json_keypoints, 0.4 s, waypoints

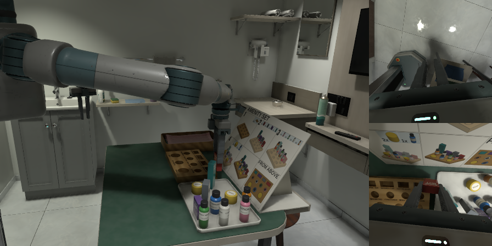R 677 -378 95, 0 0 -100, -47 -89 0, 45. L 380 376 132, 0 0 -100, 100 4 0, 22. Base. Camera -16 -1094 525, 57 77 -28, 81 -59 2
{"right": {"points": [677.2, -377.8, 215.4, 692.3, -349.7, 95.3, 662.3, -406.9, 95.5]}, "left": {"points": [380.7, 375.8, 252.4, 401.0, 376.4, 132.3, 359.5, 374.7, 132.5]}, "base": [0.0, 0.0, 0.000]}

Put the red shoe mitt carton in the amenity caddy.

{"right": {"points": [671.4, -335.2, 207.1, 683.2, -307.0, 87.1, 659.2, -363.4, 87.1]}, "left": {"points": [380.1, 376.3, 252.4, 400.8, 376.9, 132.4, 359.3, 375.3, 132.4]}, "base": [0.0, -0.1, 0.000]}
